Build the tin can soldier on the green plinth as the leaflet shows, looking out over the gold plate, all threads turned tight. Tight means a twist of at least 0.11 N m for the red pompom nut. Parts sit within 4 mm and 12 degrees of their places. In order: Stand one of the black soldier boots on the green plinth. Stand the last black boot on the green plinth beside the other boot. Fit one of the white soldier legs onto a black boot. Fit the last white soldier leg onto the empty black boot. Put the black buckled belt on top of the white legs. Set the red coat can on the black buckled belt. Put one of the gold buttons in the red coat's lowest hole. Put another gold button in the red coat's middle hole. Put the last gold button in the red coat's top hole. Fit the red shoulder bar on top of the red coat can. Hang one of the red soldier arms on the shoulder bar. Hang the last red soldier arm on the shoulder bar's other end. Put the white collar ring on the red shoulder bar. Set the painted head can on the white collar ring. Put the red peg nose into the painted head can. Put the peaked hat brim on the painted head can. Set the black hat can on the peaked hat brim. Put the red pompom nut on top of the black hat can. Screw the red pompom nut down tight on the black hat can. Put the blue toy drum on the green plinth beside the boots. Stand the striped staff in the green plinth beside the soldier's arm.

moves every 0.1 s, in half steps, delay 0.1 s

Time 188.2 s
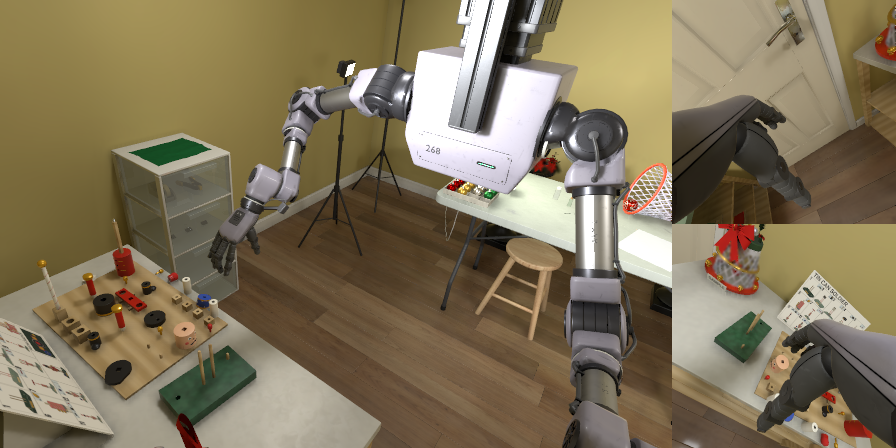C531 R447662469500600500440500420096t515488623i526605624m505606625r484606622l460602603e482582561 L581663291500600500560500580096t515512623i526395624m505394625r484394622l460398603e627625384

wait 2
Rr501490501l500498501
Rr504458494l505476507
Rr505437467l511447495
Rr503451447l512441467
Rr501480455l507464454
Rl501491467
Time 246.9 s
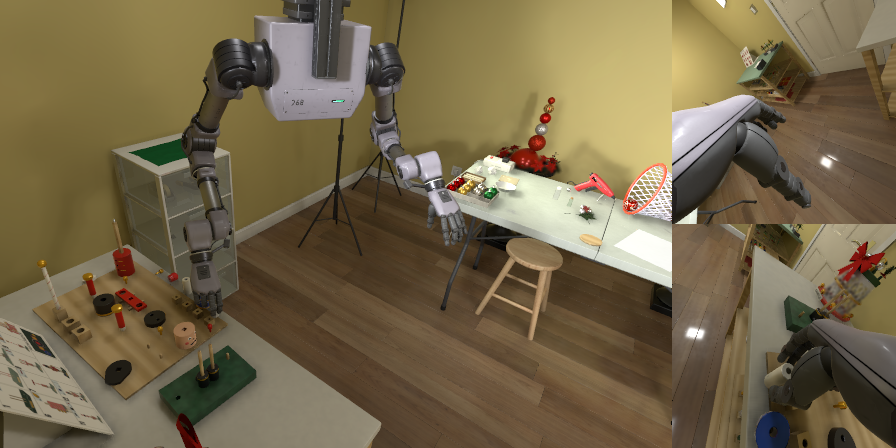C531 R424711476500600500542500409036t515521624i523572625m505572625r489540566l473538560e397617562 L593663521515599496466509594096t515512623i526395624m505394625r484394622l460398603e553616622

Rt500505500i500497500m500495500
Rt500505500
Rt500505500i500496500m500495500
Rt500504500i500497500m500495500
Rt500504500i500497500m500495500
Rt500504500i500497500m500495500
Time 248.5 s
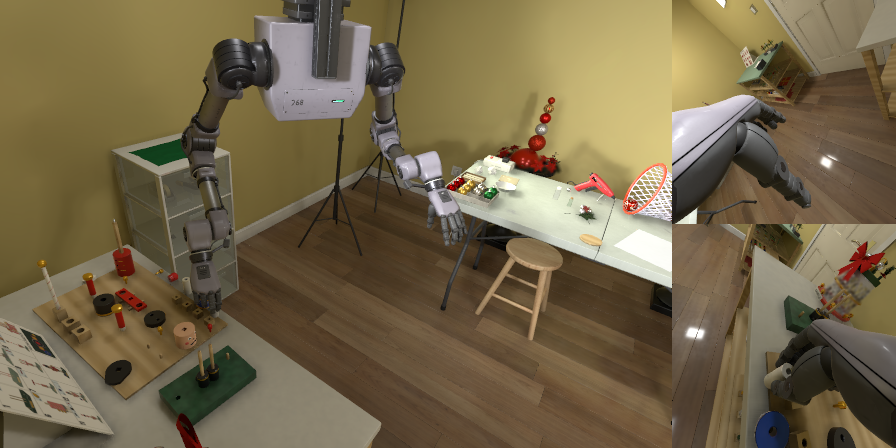C531 R424711476500600500542500409017t515530624i522562625m505562625r489540565l473538559e397616562 L593663521515599496466509594096t515512623i526395624m505394625r484394622l460398603e553616622

Rt501512496r500500497l500500498
Rr500500497l500500498
Ri499492498r500500497l500500498
hold
R500496500r500501497l500501498
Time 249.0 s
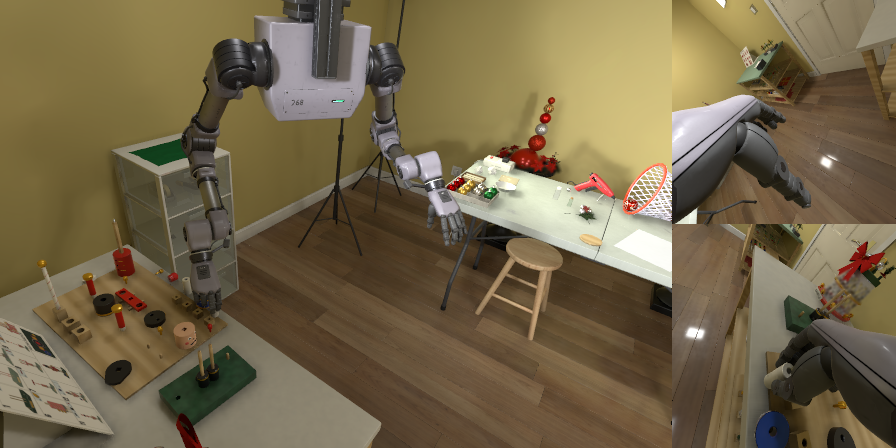C531 R424711476500600500542500409017t515530624i522561625m505562625r489540560l473538555e397617562 L593663521515599496466509594096t515512623i526395624m505394625r484394622l460398603e553616622

R500478500
R500458494
R505440466t501513497r500501499l500501498
R512432436500502500500
R519428411500504500500
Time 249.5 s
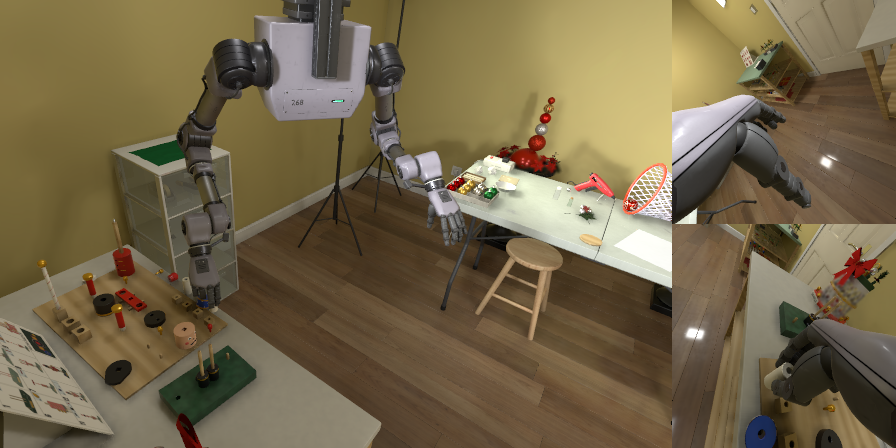C531 R424700471500600500541500409017t515530624i522561626m505562625r488542557l472539552e391614559 L593663521515599496466509594096t515512623i526395624m505394625r484394622l460398603e553616622

R519432401500504500500r500501499l500501499
R520436393500504500500
R518440389500506500500
R520444385500506500500
R520448385500504500500
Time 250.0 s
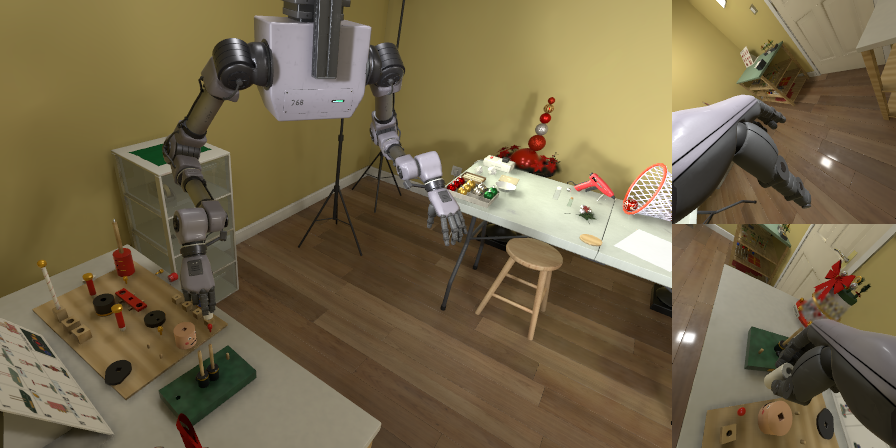C531 R429684446500600500537500407017t515530624i522561626m505562625r488543556l472540551e389619541 L593663521515599496466509594096t515512623i526395624m505394625r484394622l460398603e553616622

R518454387500506500500
R514462392500506502500
R511476410500504502500t502514496i499492497
R508488430498504500500t502516495i499491497m500493497
R505504464t502514496m500494498
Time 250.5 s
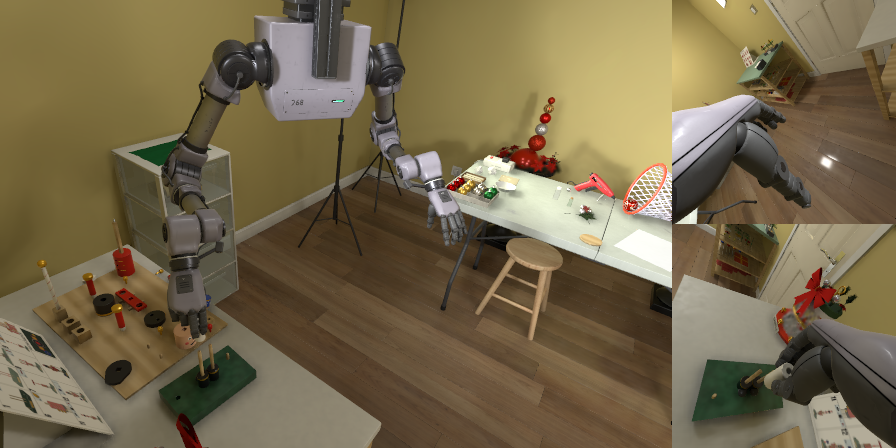C531 R433673414500600500533500406017t515530624i522561625m505562625r488543556l472540551e399626513 L594663520515599496466509593096t515512623i526395624m505394625r484394622l460398603e552616622

R502516490t502513496i499492497m500495498
R500514502
hold
hold
R500500500
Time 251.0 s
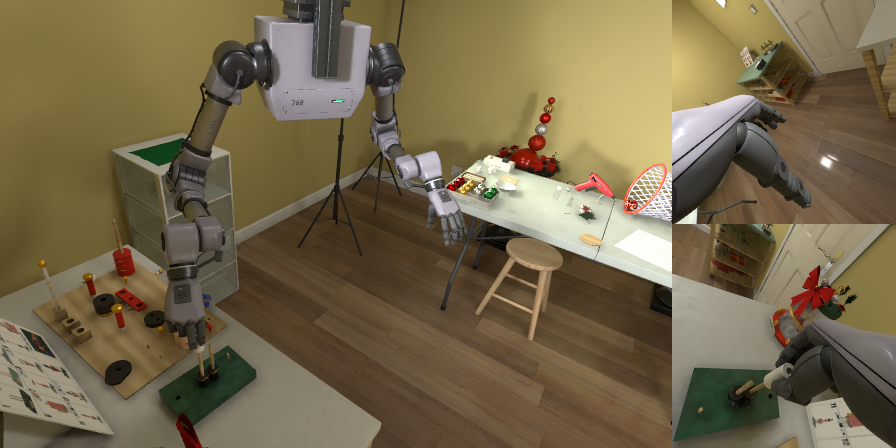C531 R434675412500600500532500405017t515530624i522561625m505562625r488543556l472540551e401627512 L593663521515599496466509594096t515512623i526395624m505394625r484394622l460398603e553616622

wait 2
R500502500500500502500
R502506500
R502508500498500502500
R502510500498500502500
R500510502
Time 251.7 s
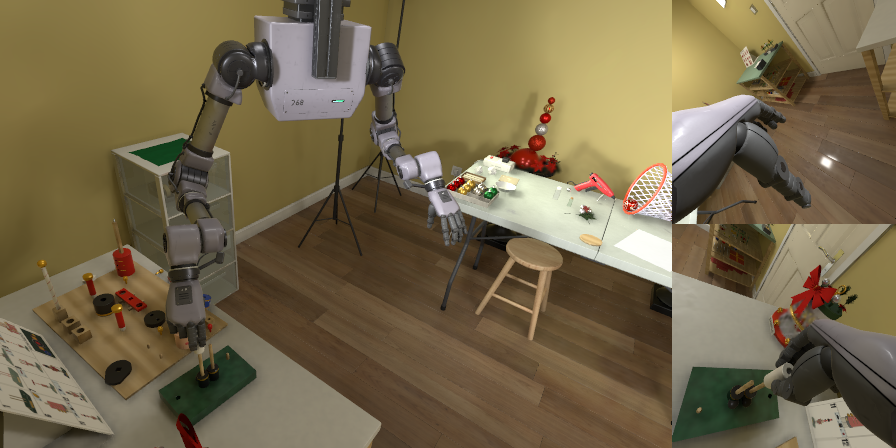C531 R434677412498600499532499405017t515530624i522561625m505562625r488543556l472540551e403628513 L593663521515599496466509594096t515512623i526395624m505394625r484394622l460398603e553616622

R500508500
R500508500
R500508500
R500506500
hold
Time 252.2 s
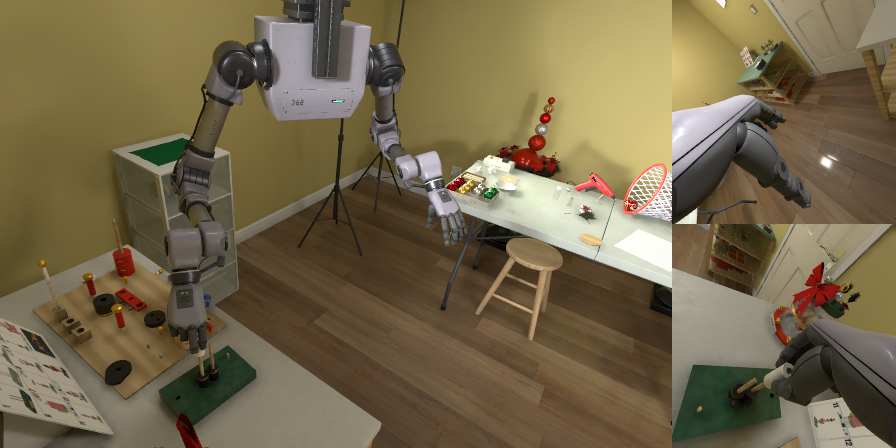C531 R434679412498600499532499405017t515530624i522561625m505562625r488543556l472540551e404628513 L593663521515599496466509594096t515512623i526395624m505394625r484394622l460398603e553616622

hold
R500500500
hold
R500512500
R500534500
R500556500
R500570500
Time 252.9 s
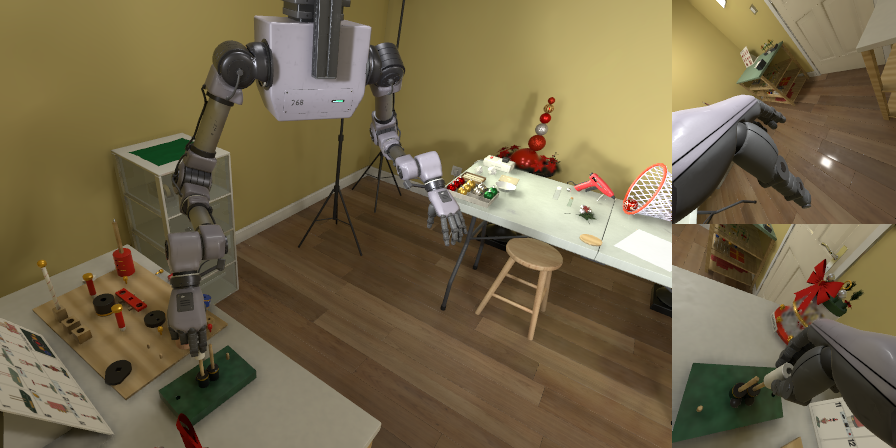C531 R434682412498600499532499405017t515530624i522561625m505562625r488543556l472540551e406629513 L593663521515599496466509594096t515512623i526395624m505394625r484394622l460398603e553616622

R500566500t501514496m500494498
R500550502t501516495i499491497m500493497
R500528500t501514496i499492498m500494498
R500510500t502513497m500495498
R500502500
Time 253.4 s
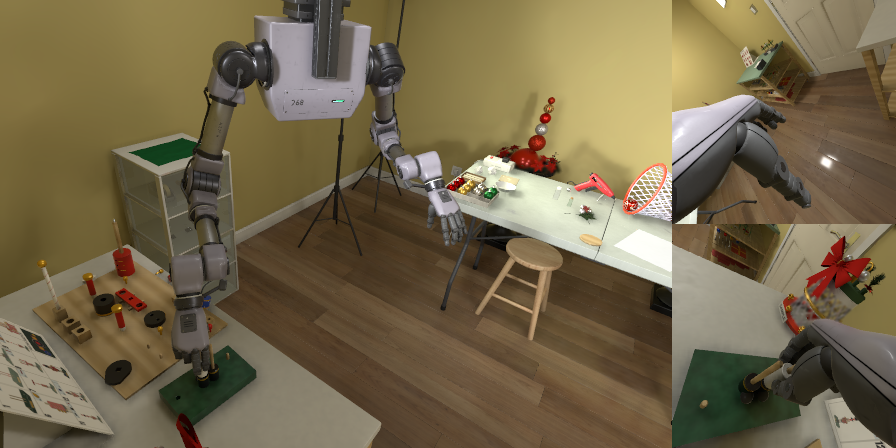C531 R434697412498600499532499405017t515530624i522561625m505562625r488543556l472540551e412631513 L593663521515599496466509594096t515512623i526395624m505394625r484394622l460398603e553616622

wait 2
Rt501507498i500496499m500497499
Rt500500499i500499500m500499500
Rt500499500i500501500m500501500
hold
Rt500499500i500501500m500502500
Ri500501500
Rt500495500i501505500m500505500
Rt500493500i501509500m500507500r500498505l500499504
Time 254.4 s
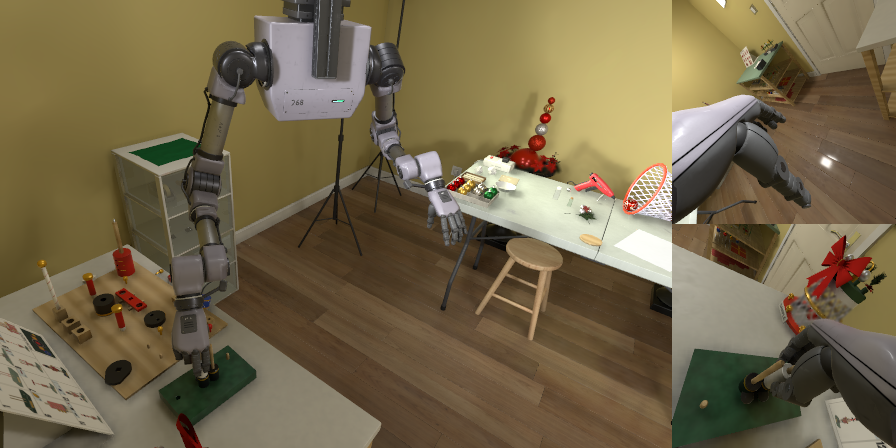C531 R434697412498600499532499405021t515527624i522563626m505564625r488543556l472540551e412631513 L593663521515599496466509594096t515512623i526395624m505394625r484394622l460398603e553616622

Rt500496500m500506500r500499505
Rm500504500r500500506l500499504
Rr500499505l500499504
Rr500499504l500499504
R496490498r500499503l500499504
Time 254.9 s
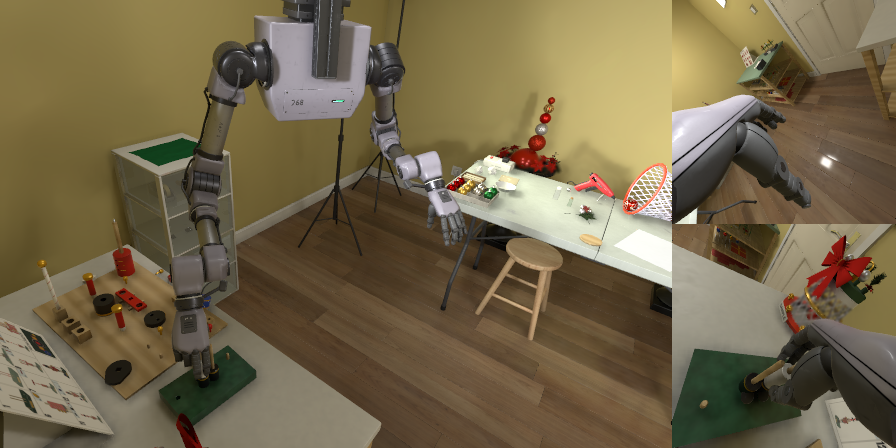C531 R434697412498600499532499405035t515522624i523572626m505572625r489541564l473539557e412631513 L593663521515599496466509594096t515512623i526395624m505394625r484394622l460398603e553616622

R492472498l500499502
R488450494502496500500
R486432490502486498500
R486432494504474498500
R486450512508464498500
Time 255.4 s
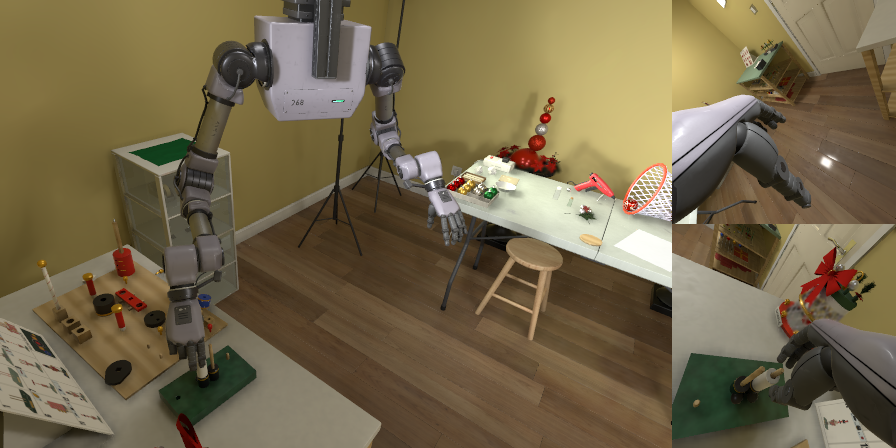C531 R432687410499600499536500407035t515522624i523572626m505572625r489540566l473538559e405628511 L594663521515599496466509594096t515512623i526395624m505394625r484394622l460398603e553616622

R485468526508460496500
R483482537508458496500
R478494549508454496500
R474504565510448494500
R465512581512444494500
